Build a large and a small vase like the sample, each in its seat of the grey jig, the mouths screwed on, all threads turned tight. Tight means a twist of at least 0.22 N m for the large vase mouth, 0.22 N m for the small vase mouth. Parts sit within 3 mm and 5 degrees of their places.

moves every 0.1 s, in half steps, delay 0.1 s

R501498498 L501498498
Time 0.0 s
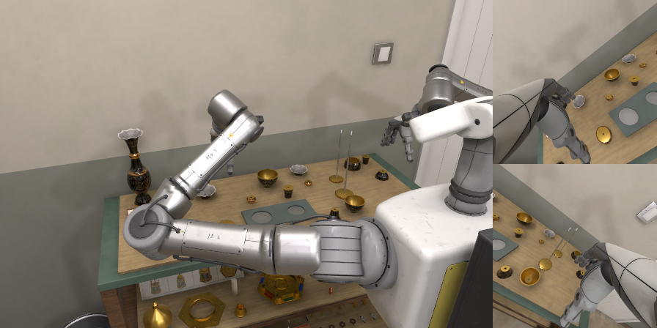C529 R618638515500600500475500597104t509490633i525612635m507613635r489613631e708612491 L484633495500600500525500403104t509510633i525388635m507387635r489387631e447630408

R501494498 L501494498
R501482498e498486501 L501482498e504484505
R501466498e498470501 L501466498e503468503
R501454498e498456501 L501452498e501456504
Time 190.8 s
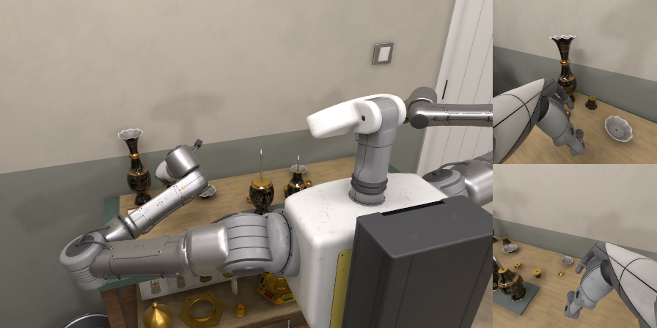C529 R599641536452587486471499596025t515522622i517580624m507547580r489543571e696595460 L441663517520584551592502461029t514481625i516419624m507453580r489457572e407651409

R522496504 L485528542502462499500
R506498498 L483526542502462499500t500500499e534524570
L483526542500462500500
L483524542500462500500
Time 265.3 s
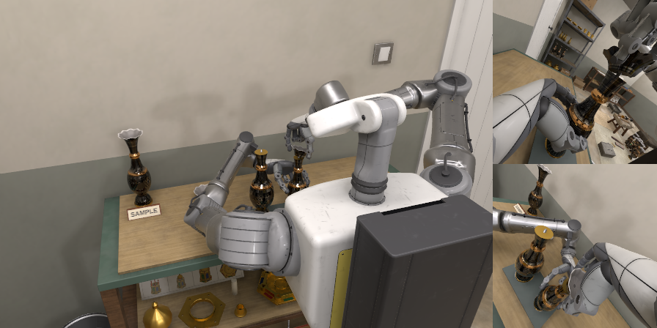C529 R540639519502600500422502563047t511507634i516594636m507547574r489544566e649591508 L541674521541538417410500456062t512491634i526416635m507412635r488454560e467668472

R502498501499394502500i500504500m500500505 Lt503476498
R502498501499396502500r500500503 Lt503476498
R500498500499394502500m500500502 Lt503476498
R498498499497394503500r500500501 Lt503476498
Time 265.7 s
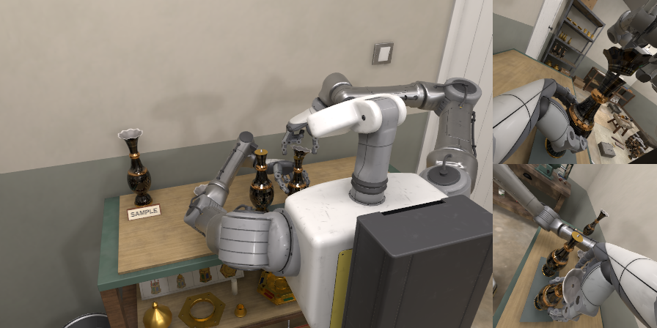C529 R541639519502600501400502498053t511503634i516599636m507547579r489544570e652595508 L541674521541538417410500456062t512491634i526416635m507412635r488454560e467668472

R498498499496392501500 Lt503475498
R499498498498390501500t500502500i500499500e412540541 Lt503475498
R499498498498392501500t501505500i500496500 Lt503475498
R498498499499396498500t501509500i500492500 Lt503475498
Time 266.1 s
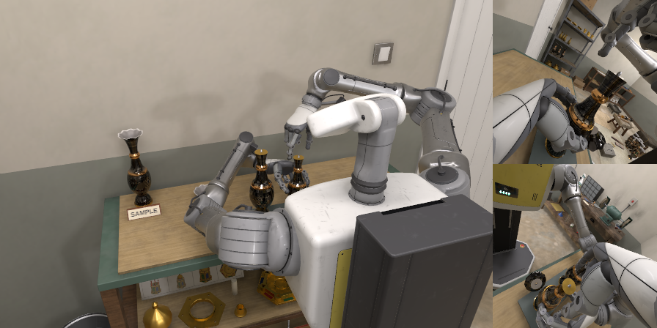C529 R541639520499600501432500427052t511504634i516598636m507547580r489544571e640603515 L541674521541538417410500456062t512491634i526416635m507412635r488454560e467668472

R498498499499428498500t502510500i500490500e424508517 Lt503475498
R498498499499468496500t502511501i500489500
Rt500501500i500499500
R501500498499498498500t500505500i500495500m500500499r500500499
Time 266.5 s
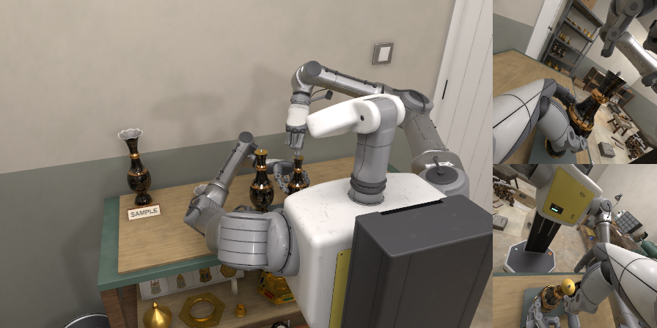C529 R541639520500600500469500405034t513516634i516586636m507547580r489544571e626606519 L541674521541538417410500456062t512491634i526416635m507411635r488454560e467668472

Rt500499500i500497500m500500501r500500501
Rt500501500i500495500
Rt500502500m500500501r500500501
R500498500
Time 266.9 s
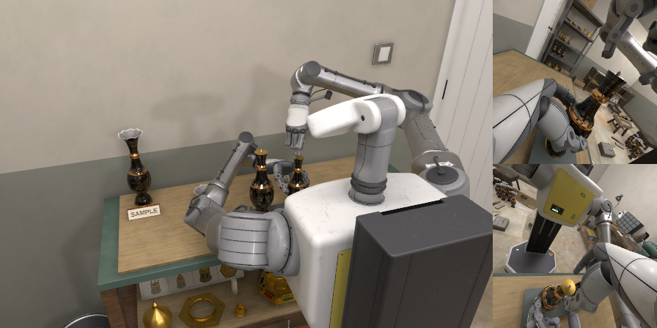C529 R541639520500600500469500405032t513516634i516583636m507547581r489544572e625606519 L541674521541538417410500456062t512491634i526416635m507412635r488454560e467668472

Rt501503500
R499500498500524500500t500504499i500494499m500500499r500500499
R499502496500566500500t500501500i500499500
R501502498502596501500
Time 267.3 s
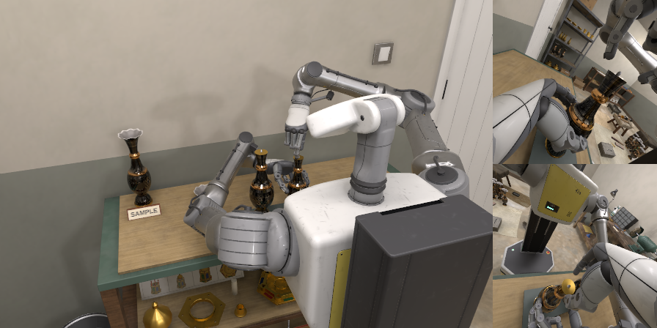C529 R541639520501600500456500410026t514520634i516579635m507547580r489544571e627606519 L541674521541538417410500456062t512491634i526415635m507411635r488454560e467668472

R501500498501604502500e593472468
R499498496501606502500i500501500m500500501
R497498497501606502500
R497498497501606504500
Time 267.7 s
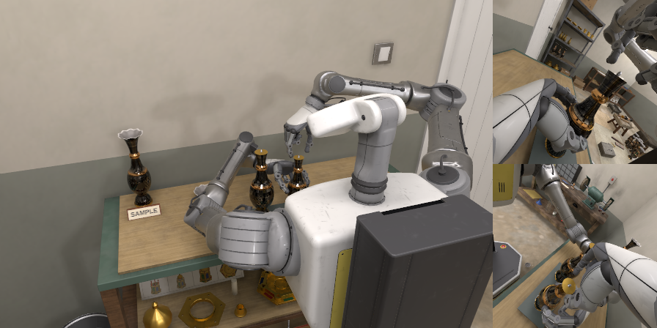C529 R541639520502600500406502467028t513519634i516581636m507547580r489544571e645600513 L541674521541538417410500456062t512491634i526416635m507412635r488454560e467668472

R499498496501606504500
R499498496503606503500
R497498497502606501500
R495498497502604501500
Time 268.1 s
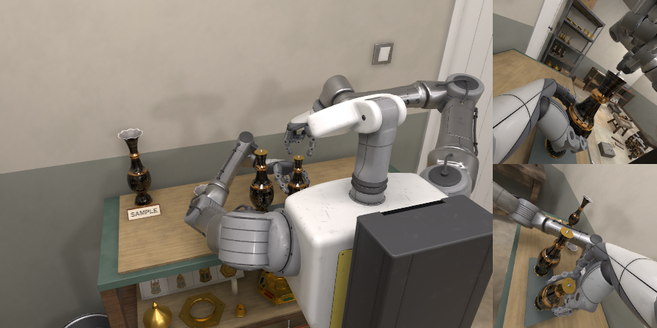C529 R541639519501600499415502552028t513519634i516581636m507547581r489544571e651590507 L541674521541538417410500456062t512491634i526416635m507412635r488454560e467668472

R494500500502606501500e434470518
R496498499502606501500
R498498499502606499500
R498498499503584497500t500497500i500504500
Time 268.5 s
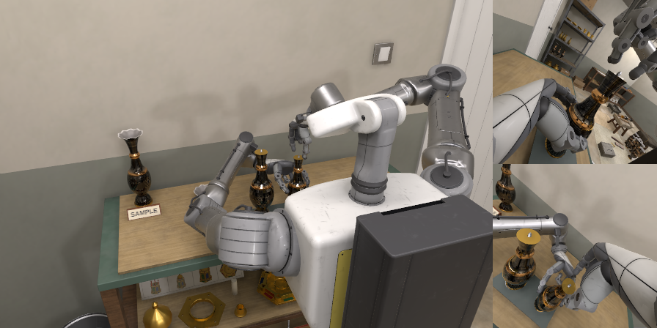C529 R540639520499600499468501595028t513519634i516581636m507547581r489544571e641585509 L541674521541538417410500456062t512491634i526416635m507412635r488454560e467668472

R498498499503544497500t499494500i500507500
R499498498501518498500t499491500i500510500
R501498498499508498500t498489500i500511500
R499498498500480500500t498489500i500510500e515502496
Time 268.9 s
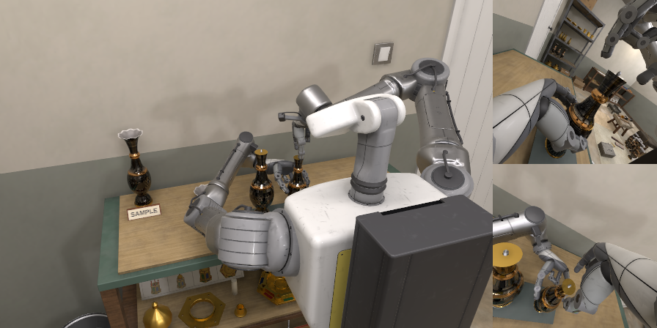C529 R540639520500600500499500600040t512512634i516590636m507547581r489544571e629581511 L541674521541538417410500456062t512491634i526416635m507412635r488454560e467668472

R499498498500436500500
R503498497500404500500
R505498496501392502500
R503498497501390502500e584538481
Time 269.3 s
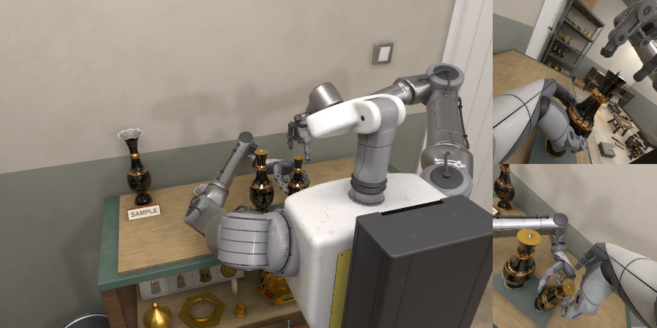C529 R540639519501600499450501587053t511503634i516598636m507547581r489544571e639584510 L541674521541538417410500456062t512491634i526416635m507412635r488454560e467668472

R502498499501392502500
R500498500499394502500
R500498500499394502500
R500498500499394502500
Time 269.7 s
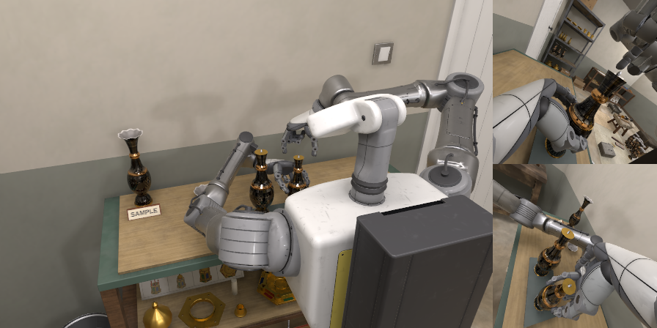C529 R541639519502600500403502524053t511503634i516598636m507547581r489544571e652590507 L541674521541538417410500456062t512491634i526416635m507412635r488454560e467668472

R500498500499394502500
R500498500496392501500
R499498498498390501500
R499498498498390501500t500502500i500498500e407534538
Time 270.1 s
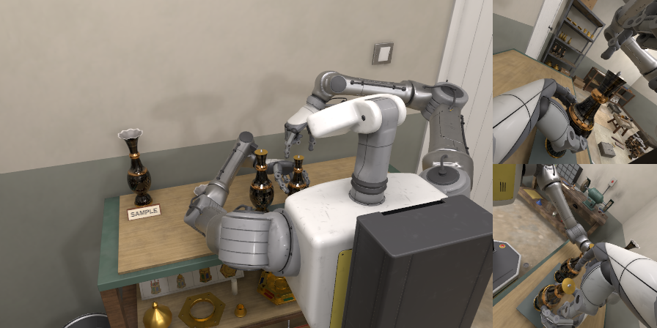C529 R541639520500600501415501447053t511503634i516598636m507547581r489544571e646599512 L541674521541538417410500456062t512491634i526416635m507412635r488454560e467668472

R499498498498392499500t501505500i500494500
R498498499499410496500t501508500i500491500
R498500499499450498500t502510500i500490500
R499498498499482498500t502510500i500489500
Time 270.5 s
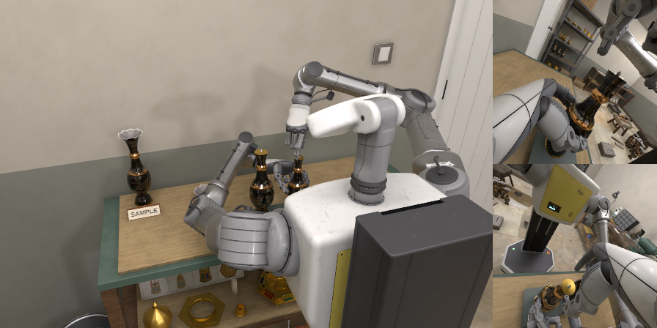C529 R541639520499600500468500405043t512509634i516591636m507547581r489544571e627605519 L541674521541538417410500456062t512491634i526415635m507411635r488454560e467668472

Rt502509500i500495500
Rt500502500i500496500
Rt500501500
Rt500501500
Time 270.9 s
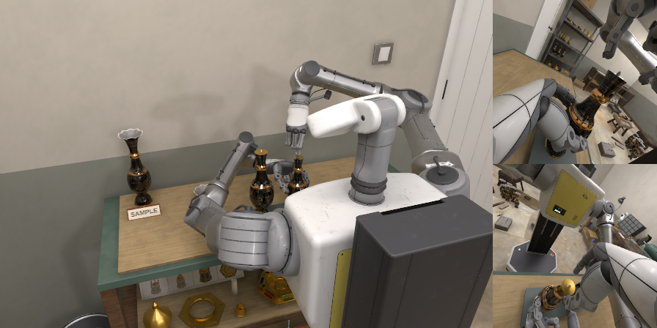C529 R541639520500600500472500404031t513518634i516583636m507547581r489544571e625605519 L541674521541538417410500456062t512491634i526415635m507411635r488454560e467668472

hold
R499500498500520500500t500503499i500495499m500500499
R499502498500562500500t500501500i500499500e555492489
R501502498500596500500t500501500
R503500497501608502500i500502500e597470467
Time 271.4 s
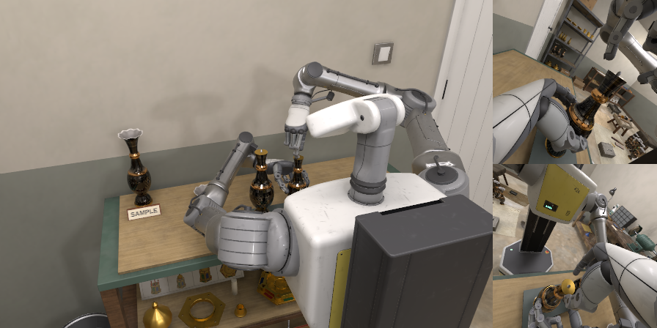C529 R541639520501600500453500412027t514520634i516579635m507547580r489544571e630604518 L541674521541538417410500456062t512491634i526415635m507411635r488454560e467668472

R499498498501608502500m500500501
R498498499501610502500
R498498499501608504500
R499498496503606503500
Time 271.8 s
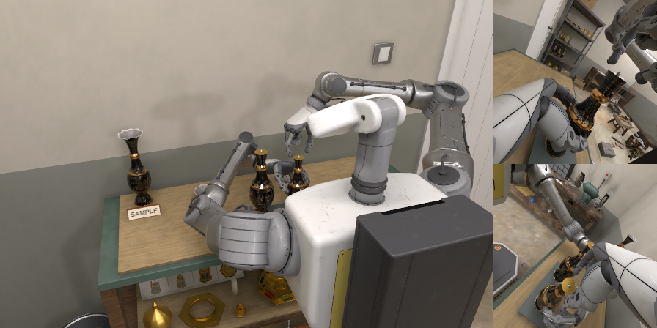C529 R541640520502600500404502473028t514520634i516581635m507547580r489544571e648596510 L541674521541538417410500456062t512491634i526416635m507411635r488454560e467668472

R498498494502604501500
R496498495501606502500
R496500499503608503500e463474508
R496500499502608501500
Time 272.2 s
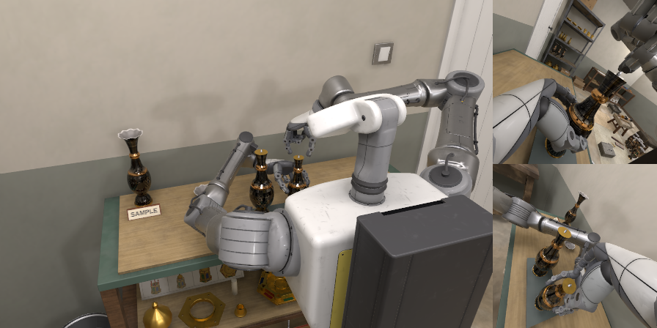C529 R541639519502600499413502550028t514520634i516581635m507547581r489544571e651588506 L541674521541538417410500456062t512491634i526416635m507411635r488454560e467668472

R496498499502608501500
R496498501504608499500e398458516
R498498501503594497500t500497500i500503500
R499496498503554497500t499493500i500507500
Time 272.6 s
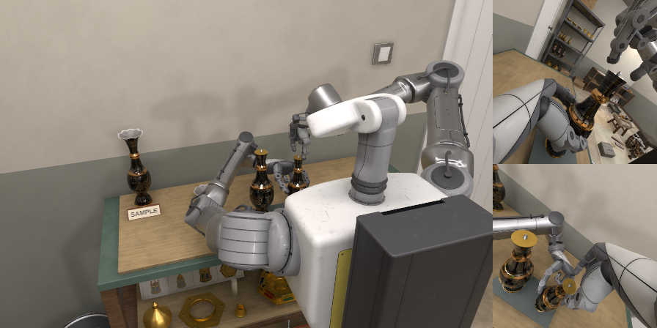C529 R540640520499600499476501597028t514520634i516581635m507547581r489544571e636581509 L541674521541538417410500456062t512491634i526416635m507412635r488454560e467668472

R499496498501522498500t499490500i500510500
R502498499501510498500t498489500i500511500
R502498499499490498500t498489500i500511500
R499498498500444500500t499493500i500507500
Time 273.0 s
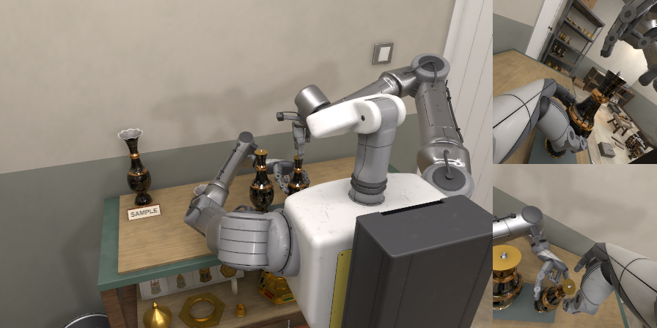C529 R540639520500600500502500600045t512509634i516593635m507547581r489544571e628578510 L541674521541538417410500456062t512491634i526416635m507411635r488454560e467668472

R501500498500408500500
R505500496500394500500e598544487
R503500497501390502500
R501498498499392502500
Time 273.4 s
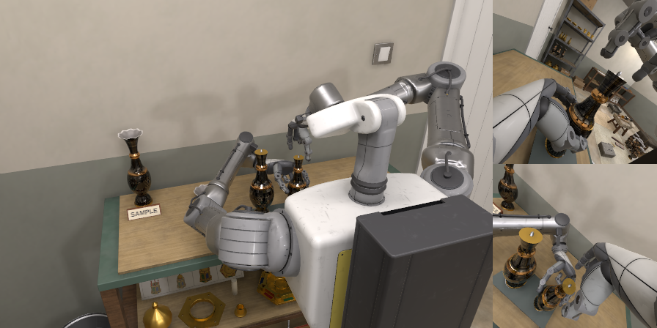C529 R540639519502600500448501585053t511504634i516598635m507547581r489544571e642584508 L541674521541538417410500456062t512491634i526416635m507412635r488454560e467668472

R502498499499392502500 Lt505476497
R501496502499394502500 Lt505476497
R501496502499396502500e497544518 Lt505476497
R500498500497396503500 Lt505475498
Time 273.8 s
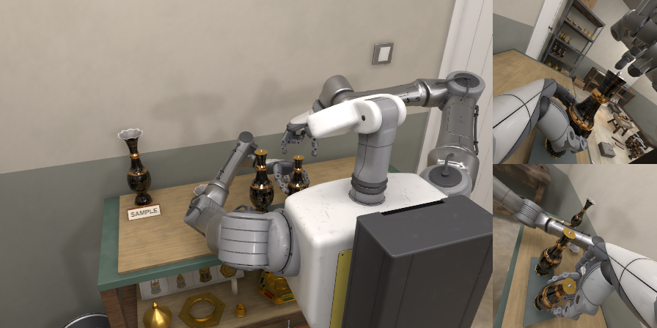C529 R541639519502600501402502521053t511504634i516599635m507547581r489544571e653590506 L541674521541538417410500456062t512492634i526416635m507412635r488454560e467668472

R499500498496392501500 Lt505476498
R499498498498392501500 Lt505476498
R499498498498392501500t500501500i500497500 Lt506475498
R499498498498390499500t501505500i500493500 Lt506475498
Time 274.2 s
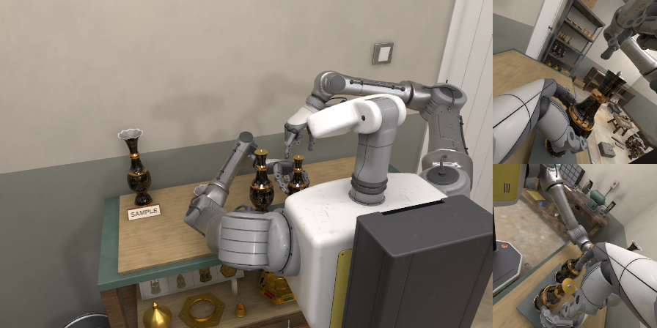C529 R541639520500600501416501446053t511504634i516599635m507547581r489544571e643601513 L541674521541538417410500456062t512492634i526416635m507412635r488454560e467668472

R498498499498402499500t501508500i500490500e398522528 Lt506475498
R498498499499442498500t502510500i500489500 Lt506475498
R499498498499478496500t502510500i500494500 Lt506476498
Rt502509500i500495500 Lt506476498
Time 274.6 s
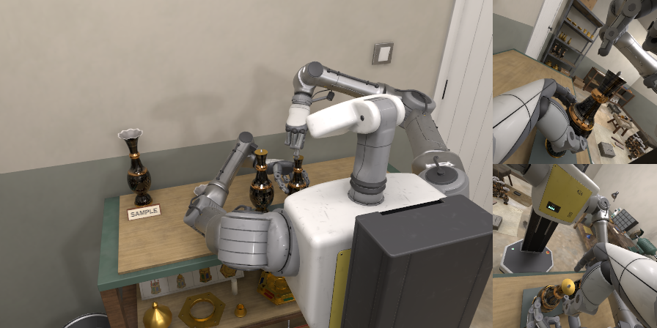C529 R541639520499600500466500406040t512511634i516588635m507547581r489544571e627606519 L541674521541538417410500456062t512491634i526415635m507411635r488454560e467668472

Rt500502500i500496500 Lt506476498
R499500498t500501500 Lt506475498
Rt500501500 Lt506476498
Lt506476498
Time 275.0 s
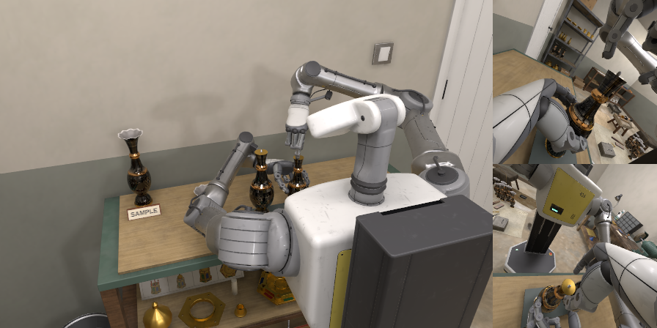C529 R541639520500600500468500405031t513518634i516582635m507547581r489544571e625606519 L541674521541538417410500456062t512491634i526416635m507412635r488454560e466668472

Ri500496500m500500499 Lt506476498
R499500498502530499500i500499500 Lt506476498
R499500498502574499500i500501500 Lt506476498
R501500498501598502500t500501500i500502500e591482475 Lt506476498
R501500498501606502500m500500501 Lt506476498
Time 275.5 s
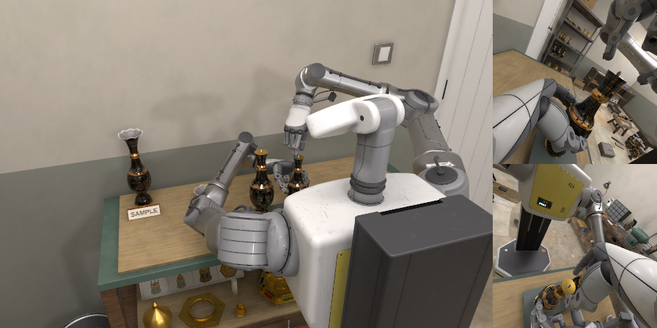C529 R541639520501600501445501416028t513519634i516581635m507547580r489544571e632605518 L541674521541538417410500456062t512491634i526415635m507412635r488454560e467668472

R499500496501606502500e586458460 Lt506475498
R499498496501606504500 Lt506475498
R499498496501606504500 Lt506475498
R499498496501606504500 Lt506476498
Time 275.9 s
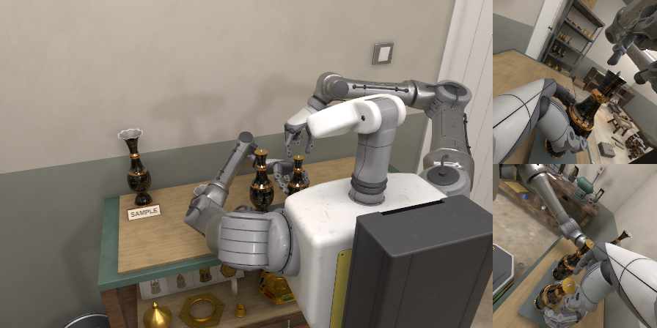C529 R541640520502600500402502480028t514520634i516582635m507547581r489544571e649596510 L541674521541538417410500456062t512491634i526416635m507412635r488454560e466668472

R497498497501606504500 Lt506476498
R495498497502606501500 Lt506475498
R495498497502606501500 Lt506475498
R496498499502604501500 Lt506475498
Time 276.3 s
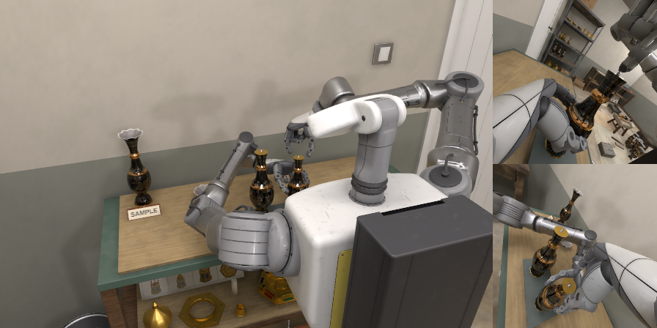C529 R541640519501600499417502556028t514520634i517582635m507547581r489544571e651589507 L541674521541538417410500456062t512491634i526416635m507412635r488454560e467668472

R498500499502606499500e410462519 Lt506476498
R498500499501604498500t500499500i500501500 Lt506475498
R496496499503576497500t499496500i499504500 Lt506475498
R498496499503538497500t499492500i500508500 Lt506476498
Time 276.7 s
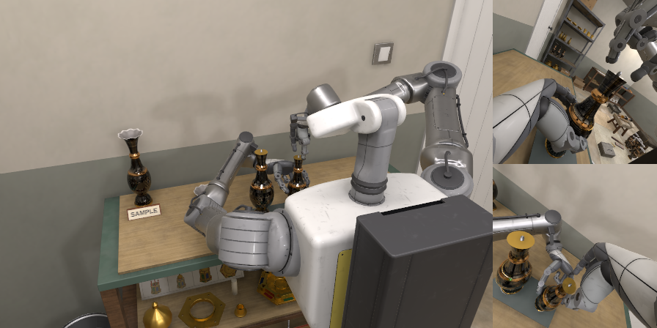C529 R540640520499600498481502598028t514520634i517582635m507547581r489544571e634582510 L541674521541538417410500456062t512491634i526416635m507412635r488454560e467668472

R502498499501514498500t498490500i500510500 Lt506476498
R502498499501506498500t498489500i500511500 Lt506476498
R499498498500472500500t499491500i500509500 Lt506475498
R499500496500426500500 Lt506475498
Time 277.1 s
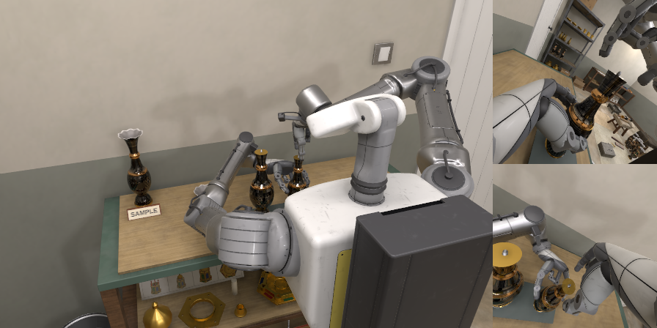C529 R540639520500600500499500600044t512509634i516593635m507547581r489544571e628579510 L541674521541538417410500456062t512491634i526416635m507412635r488454560e467668472

R503500497500400500500e594540489 Lt506476498
R505498496501392502500t500499500 Lt506476498
R503498497499392502500 Lt507475498
R502498499499392502500 Lt507475498
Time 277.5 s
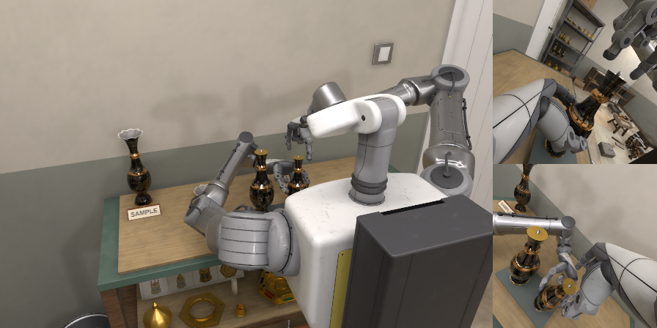C529 R540639519501600500438501579052t511504634i516598635m507547581r489544571e645586508 L541674521541538417410500456062t512491634i526416635m507412635r488454560e466668472

R500498500499392502500 Lt507475498
R500496500499394504500 Lt507476498
R501496502499396502500 Lt507475498
R500498500499394502500 Lt507476498
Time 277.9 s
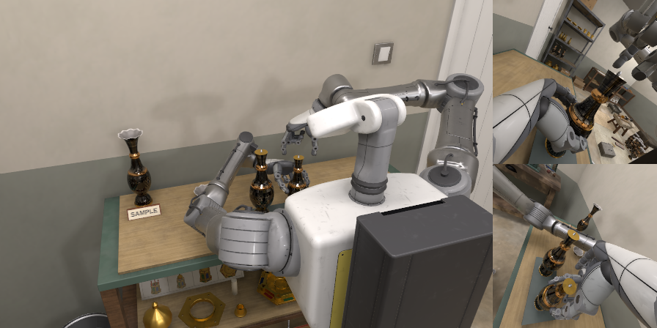C529 R541639519501600500401501511052t511504634i516598635m507547581r489544571e652592507 L541674521541538417410500456062t512491634i526416635m507412635r488454560e467668472

R499498498498392501500 Lt507475498
R499498498498392501500t500499500e416542542 Lt507475498
R499498498498390499500t500502500i500496500 Lt507475498
R499498498498390499500t501506500i500493500e389528535 Lt507475498
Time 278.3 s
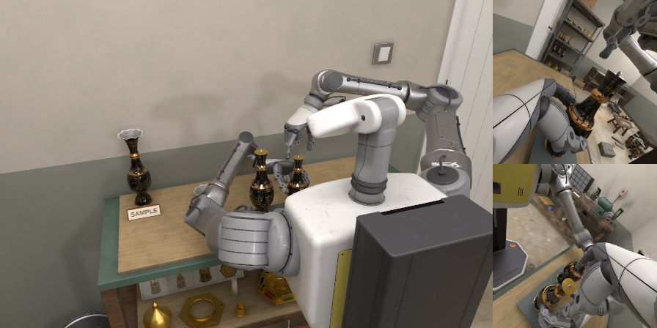C529 R541639520500600501430501429053t511504634i516598635m507547581r489544571e636603516 L541674521541538417410500456062t512491634i526416635m507412635r488454560e467668472

R498498501498418499500t502509500i500490500 Lt507475498
R498498499499458498500t502510500i500489500 Lt507476498
Rt502510500i500490500 Lt507476498
Rt501508500i500495500 Lt507476498
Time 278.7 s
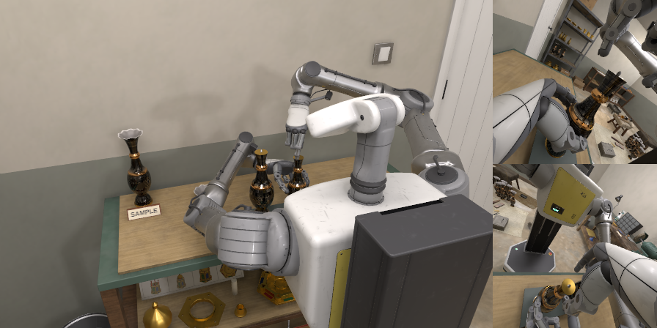C529 R541639520499600500472500404037t512514634i516586635m507547581r489544571e625605519 L541674521541538417410500456062t512491634i526416635m507412635r488454560e467668472

Rt500501500i500497500 Lt507475498
Rt500501500 Lt507475498
R499500498500498500500t500501500 Lt507476498
Rt500501500i500497500m500500499 Lt507476498
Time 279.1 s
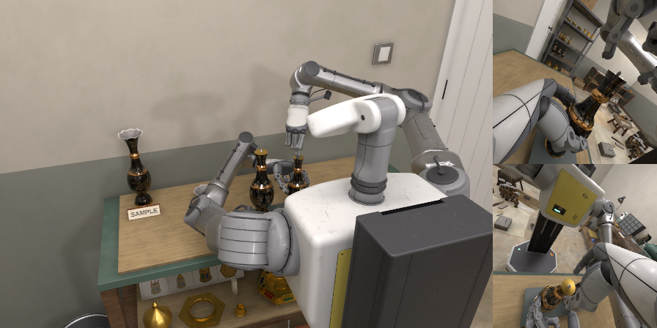C529 R541639520500600500472500404031t513518634i516582635m507547581r489544571e625605519 L541674521541538417410500456062t512491634i526415635m507411635r488454560e467668472

R499500498500528500500t500506499i500493499m500500498r500500499 Lt507476498
R499500498500572500500t500501500i500499500m500501500r500500501e568484483 Lt507475498
R503500497500600500500i500503500m500500501r500500501 Lt507476498
R501498498501608502500 Lt507476498
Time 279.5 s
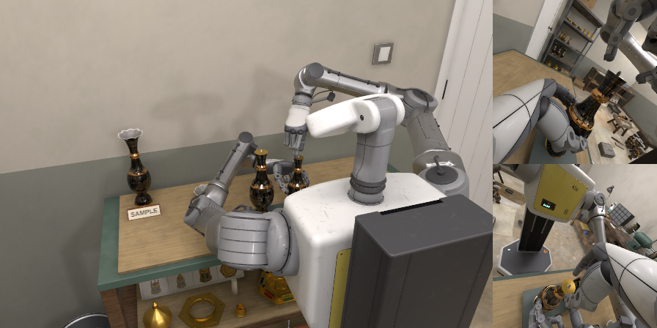C529 R541640520501600500450501414024t514522634i516577635m507547579r489544571e631603518 L541674521541538417410500456062t512491634i526415635m507411635r488454560e467668472

R499498498501610502500i500502500 Lt507475498
R499498498501610502500e573452457 Lt507475498
R497498497501608504500 Lt507475498
R497498497501604504500 Lt507475498
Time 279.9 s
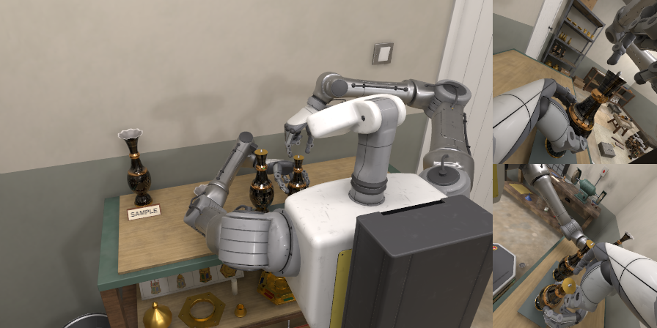C529 R541640520502600500401502487028t514520634i516582635m507547581r489544572e651592508 L541674521541538417410500456062t512491634i526416635m507412635r488454560e466668472

R497498497503604503500 Lt507476498
R497498497502606501500 Lt507476498
R495498497502608501500 Lt507475498
R496498499502610501500 Lt507475498
